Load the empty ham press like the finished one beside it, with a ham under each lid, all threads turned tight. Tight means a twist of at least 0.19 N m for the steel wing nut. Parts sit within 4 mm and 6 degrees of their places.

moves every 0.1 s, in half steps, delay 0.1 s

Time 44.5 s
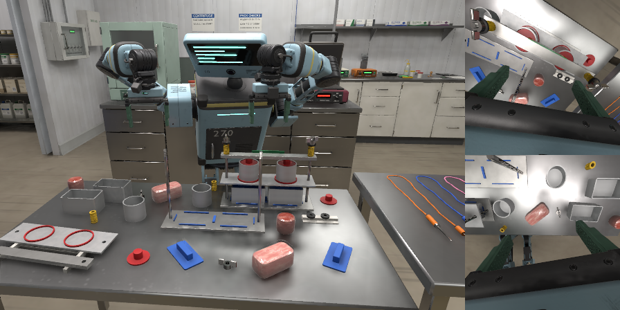C521 R424570508500600500402500482110e376522568 L528567508499600500598501518110e586529556

hold
R500496500 L500496500
R500486500e501486504 L500486502e501510487
R500472502e501470506 L498472502e502512481
R500462502498500500500e504458507 L500460500498500500500e499498484
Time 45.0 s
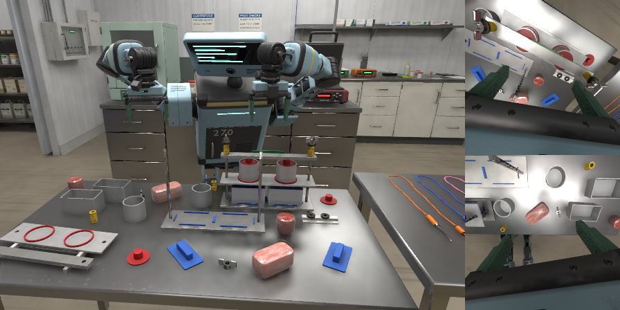C521 R424567508500600499402500482110e376521568 L528565509499600500598501518110e586530555

R500452500e504454507 L500452500e494488489
R498446500e506452507 L498446502e490482492
R500450502e506452507 L498450502e490478494
R500458502500500500500e504454507 L500456500e493474497
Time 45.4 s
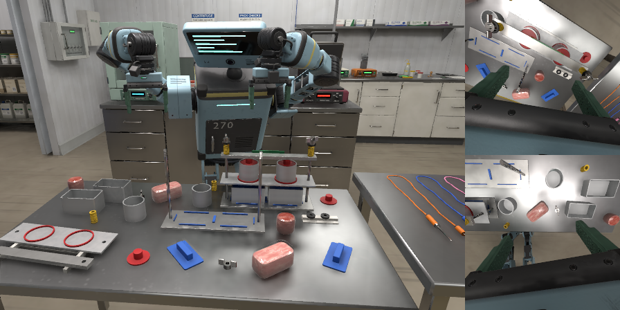C521 R424556508500600499402500482110e377511570 L528553509499600499598501518110e585528553

R500458500e504454507 L500458500498500498500e494470499
R500460500e503454505 L498460502e494470501
R500458502e504454507 L498460502e493470504
R500460500498500500500e504454507 L500460500e493470504
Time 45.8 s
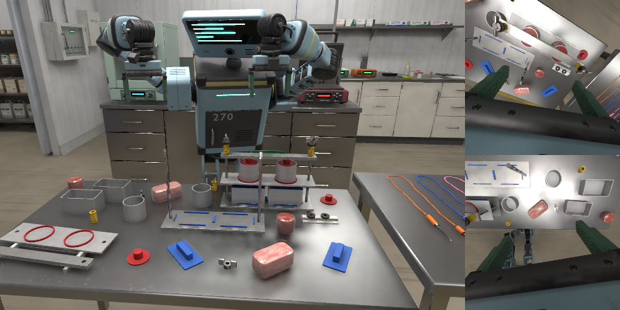C521 R424547509500600498402500482110e378501571 L528544509500600498598501518110e583522553

R500460500e502454508 L500458500e491468506
R500456500e504450509 L498454500e490466508
R498456502e506448509 L500456500498500500500e490466508
R498460502e506450509 L500460502e490468510
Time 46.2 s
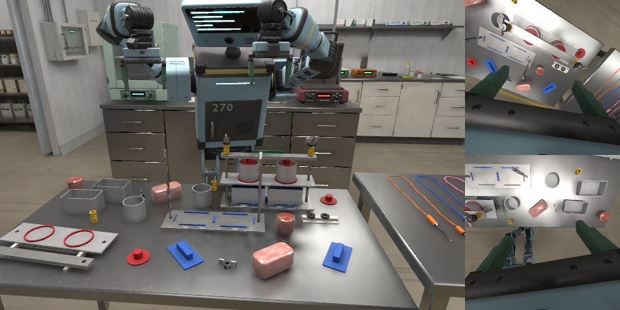C521 R424537509500600497402500482110e379490573 L528534509500600498598501518110e581514554

R500460500e508450508 L500460500e485466514
R500464498e510450508 L500464498e481466516
R502470498e512452508 L500470498502500500500e480466521
R501482496502500500500e515460503 L499482496e480470523
